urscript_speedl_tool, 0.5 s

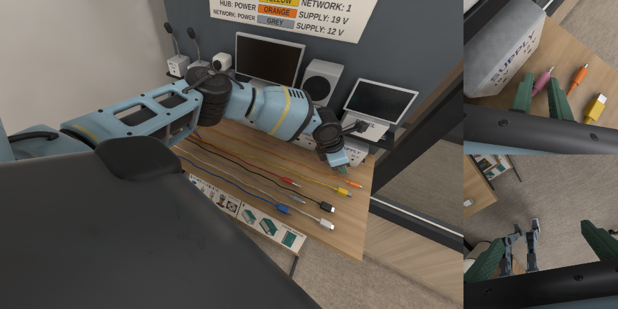R 416 204 -46, 0 100 0, 71 0 -70, 110. L 357 491 360, 58 82 -4, -7 0 -100, 22. Base. Head 44 50. Camera 510, 0 77 64, 100 0 0

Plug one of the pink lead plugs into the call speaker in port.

speedl(in_tool([0.000, 0.000, 0.000, 0.00, 0.00, 0.00]), a=5) # right
rq_move(0) # right
speedl(in_tool([-0.003, 0.001, 0.005, 0.00, 0.00, 0.00]), a=5) # left
rq_move(255) # left
set_base([0.000, 0.000, 0.000])
set_head([0.00, 0.00])
